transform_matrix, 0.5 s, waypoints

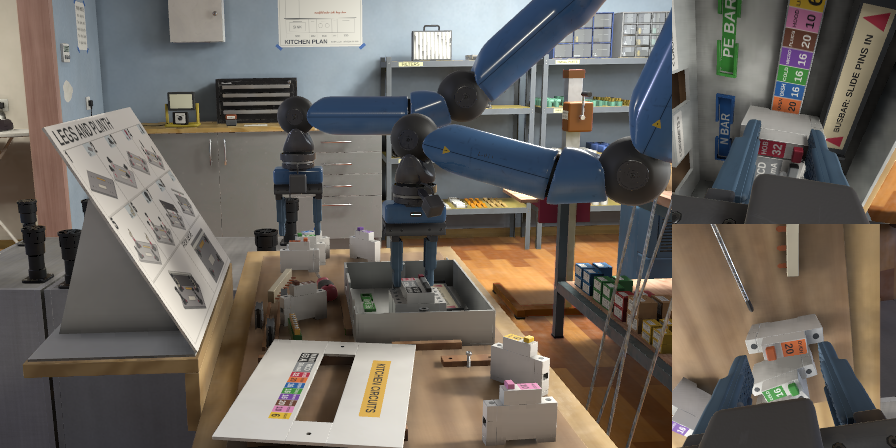R 653 -275 98, 0 0 -100, 100 -4 0, 59. L 473 38 81, 1 1 -100, -100 1 -1, 41. Base. Camera 652 1203 414, -5 -98 -20, -100 5 -1
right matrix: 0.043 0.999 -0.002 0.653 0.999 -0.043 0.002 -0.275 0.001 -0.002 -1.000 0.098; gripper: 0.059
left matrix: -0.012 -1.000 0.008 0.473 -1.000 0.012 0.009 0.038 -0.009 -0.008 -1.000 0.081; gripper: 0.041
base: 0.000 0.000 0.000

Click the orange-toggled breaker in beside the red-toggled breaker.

right matrix: 0.043 0.999 -0.005 0.653 0.999 -0.043 -0.001 -0.276 -0.001 -0.005 -1.000 0.067; gripper: 0.016
left matrix: -0.012 -1.000 0.008 0.474 -1.000 0.012 0.008 0.038 -0.008 -0.008 -1.000 0.080; gripper: 0.052
